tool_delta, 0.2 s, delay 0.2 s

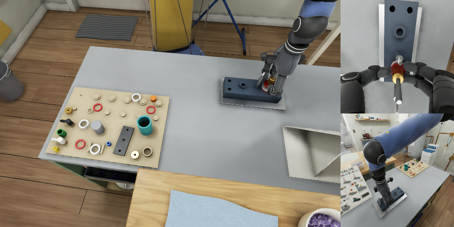R 366 624 470, 0 100 1, 14 -1 99, 27, tips 0 -25 158, 15 23 161, -15 25 161. Base. Camera 704, -2 88 48, 100 2 0

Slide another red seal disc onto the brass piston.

R499500511500500500485t500505498i500495498m500494497 B500500500
